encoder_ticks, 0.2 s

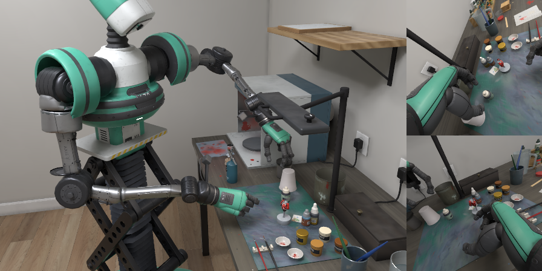R joints 4 10 -41 95 -151 28 -139, 393 134 77, -6 80 -59, 99 10 4, 39, tips 15 10 125, 15 84 125, 6 44 74, -10 40 66, -22 39 60. L joints 4 83 -26 123 45 -41 42, 420 306 155, 2 -2 -100, -99 17 -2, 45, tips 15 -17 124, 24 -77 125, 6 -76 125, -10 -40 66, -21 -39 59. Torso joints 327. Camera 890 -748 708, -56 74 -37, 81 59 -4
2093,2164,1584,3131,333,2369,465,39,15,10,125,15,84,125,6,44,74,-10,40,66,-22,39,60,2094,2992,1750,3443,2563,1584,2528,45,15,-17,124,24,-77,125,6,-76,125,-10,-40,66,-21,-39,59,327

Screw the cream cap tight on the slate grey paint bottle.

2092,2163,1584,3132,332,2369,466,40,15,9,124,15,84,125,6,44,74,-10,40,65,-21,39,59,2092,2999,1753,3450,2562,1579,2544,45,15,-17,124,24,-77,125,6,-76,125,-10,-40,66,-21,-39,59,327
